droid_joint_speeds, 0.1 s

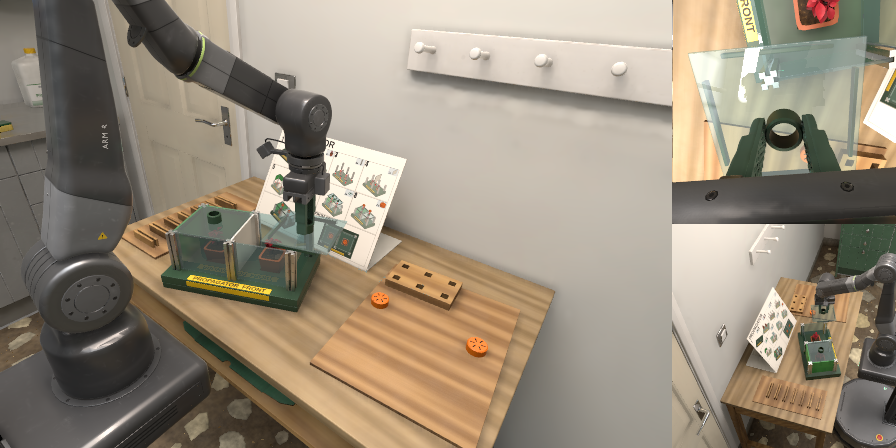R joints 8 21 100 0 60 -116, 439 -119 202, 0 -1 -100, 95 33 0, 31. Torso joints 488. Base. Camera -89 -568 600, 71 50 -50, 60 -80 4

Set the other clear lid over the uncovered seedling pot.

[-0.71, -0.01, -0.01, 0.00, 0.10, 0.54, 0.81, 0.000, 0.000, 0.000, 0.00]
